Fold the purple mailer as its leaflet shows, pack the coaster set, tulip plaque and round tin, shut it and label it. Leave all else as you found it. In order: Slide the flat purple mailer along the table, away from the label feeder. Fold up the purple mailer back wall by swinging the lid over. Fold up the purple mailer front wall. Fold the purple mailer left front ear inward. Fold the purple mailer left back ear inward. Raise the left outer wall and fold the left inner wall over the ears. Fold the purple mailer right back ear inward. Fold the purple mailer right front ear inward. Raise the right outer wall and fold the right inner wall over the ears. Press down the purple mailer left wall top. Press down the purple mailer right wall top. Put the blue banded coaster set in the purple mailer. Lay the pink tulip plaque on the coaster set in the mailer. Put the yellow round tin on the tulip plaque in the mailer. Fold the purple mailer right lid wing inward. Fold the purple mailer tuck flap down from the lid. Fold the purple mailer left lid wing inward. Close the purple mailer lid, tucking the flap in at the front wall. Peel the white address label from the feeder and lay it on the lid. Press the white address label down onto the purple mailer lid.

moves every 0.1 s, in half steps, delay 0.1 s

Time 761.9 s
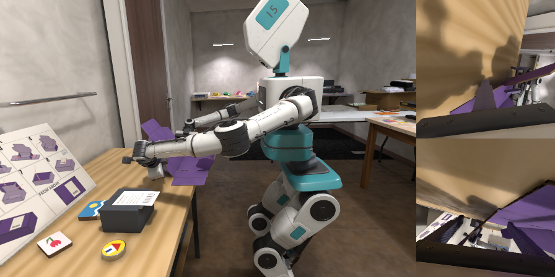C516 R462597522489539409599510492128e539556608 L451597471506562578479424562000e514541393

L553470511
L547472530
L537478545
L523488554
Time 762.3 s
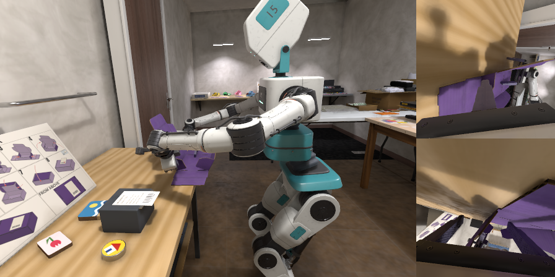C516 R462597522489539409599510492128e539556608 L463590475506562578479424562000e521538383

L511496556e484496517
L500504550e481500522
L494506536e481502522
L495506518e493502510
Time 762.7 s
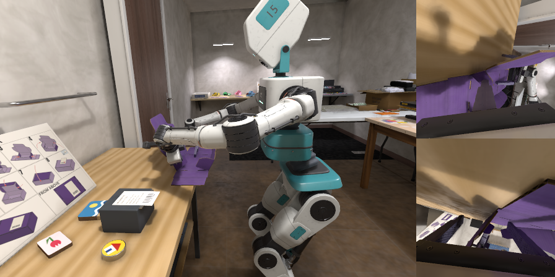C516 R462597522489539409599510492128e539556608 L465589486506562578479424562000e519537386

Le499502502
hold
hold
hold
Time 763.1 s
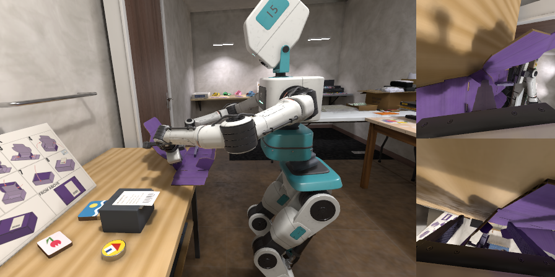C516 R462597522489539409599510492128e539556608 L464590487506562578479424562000e517537387

hold
L498504499
hold
L498504499
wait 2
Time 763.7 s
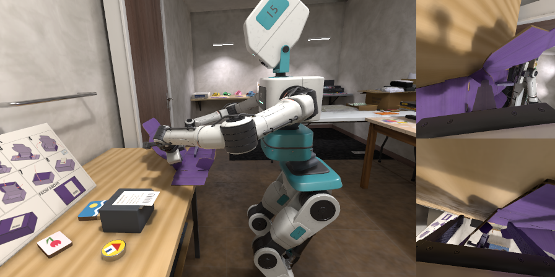C516 R462597522489539409599510492128e539556608 L464590487506562578479424562000e518537387

L504496475
L507492449
L498496428
L489502419500498496500e526496473
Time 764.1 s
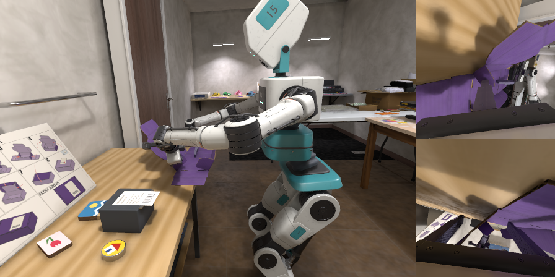C516 R462597522489539409599510492128e539556608 L465589481506562578479424562000e521537384

L507504424499482477500e534490466
L531502437496466457500e545484458
L543502441494458449500e551482457
L545502442494458447500e554480459
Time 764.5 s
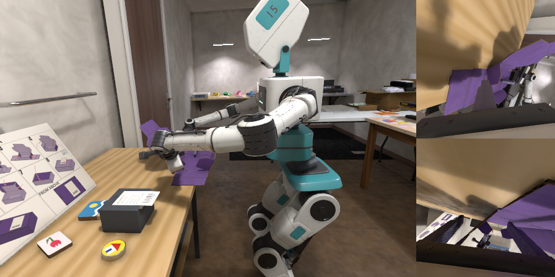C516 R462597522489539409599510492128e539556608 L468589465506562578458430558000e529535376

L543506446494458447500
L544510449494458447500
L545516449494460447500
L545518449494460447500
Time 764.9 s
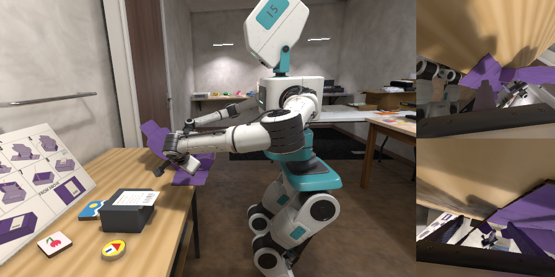C516 R462597522489539409599510492128e539556608 L478590452505563577418458539000e541531367

L545520449494458447500
L543520455494462452500
L526514473498478470500
L507504492499492488500
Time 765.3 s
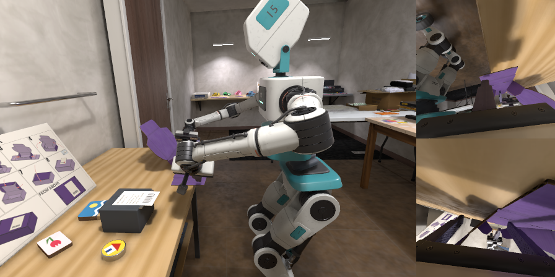C516 R462597522489539409599510492128e539556608 L489594441505564577401495511000e552530362

hold
hold
L497502501
hold
L498516499
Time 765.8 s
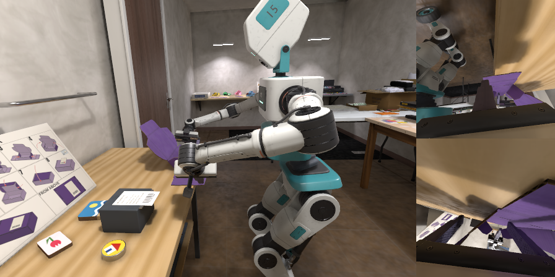C516 R462597522489539409599510492128e539556608 L490594440506564577400500507000e552530362

L498540499
L498556499
L498558499
L499548511
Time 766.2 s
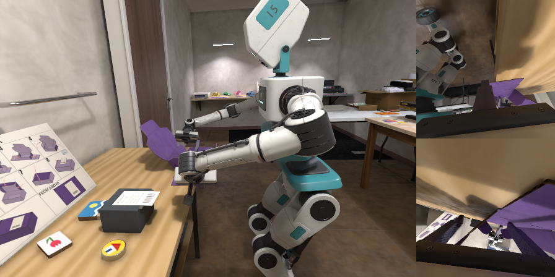C516 R462597522489539409599510492128e539556608 L490602440506564577400500508000e551532363

L500532530
L501520539
L502516542e479504509
L502500530e486496506
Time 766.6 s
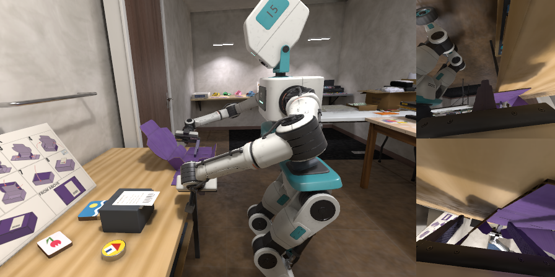C516 R462597522489539409599510492128e539556608 L490609445506564577400500508000e547534365

L499472511
R504528505507500508489 L498444499
R509528505 L500422504
R513528505510500507477 L499416515
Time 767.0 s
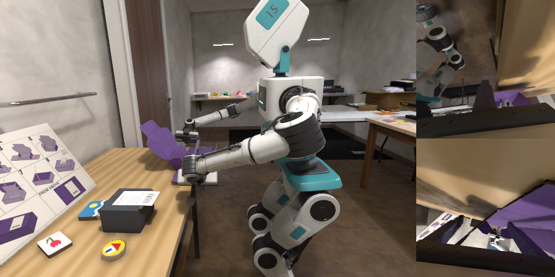C516 R462597522488539409599510492127e539556608 L490604449506564577400500508000e547532364

R515528506 L499418527
R516528504508500507489 L502428542507502499540
R516528504 L504440556519502499540
R516528504508498507488 L504452568526500498540
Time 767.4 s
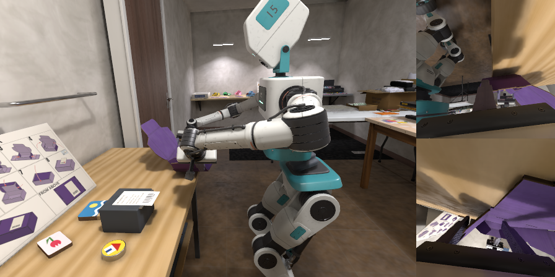C516 R465598521488539409599511491093e541556610 L491586455506563578400500508000e549529363

R516528504 L504460573527500496540
R521528502507498504489 L504470573524500497540
R520528502 L505482571519500499540e473506513
R519528503507500504489e510496510 L504498559514500508540e479504509
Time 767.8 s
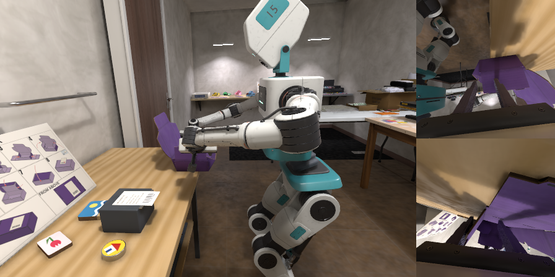C516 R467598521488540409599512492069e543556612 L492577470507547588400500508057e545531365

R520528504 L501514539508500523540
R516526504 L502528526504500531531
R512526504506498501500 L499530522503500536500
L499530522502500535500
